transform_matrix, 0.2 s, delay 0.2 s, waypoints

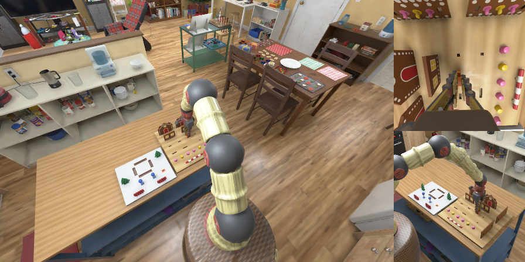R 653 -217 920, 0 0 -100, -100 6 0, 7. Base. Camera 42 144 1846, 50 -36 -78, -58 -81 0
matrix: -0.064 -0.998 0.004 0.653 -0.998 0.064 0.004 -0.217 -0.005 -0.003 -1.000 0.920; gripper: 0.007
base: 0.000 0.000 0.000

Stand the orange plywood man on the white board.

matrix: -0.069 -0.998 0.007 0.653 -0.998 0.069 0.006 -0.217 -0.007 -0.007 -1.000 0.935; gripper: 0.000
base: 0.000 -0.001 0.000
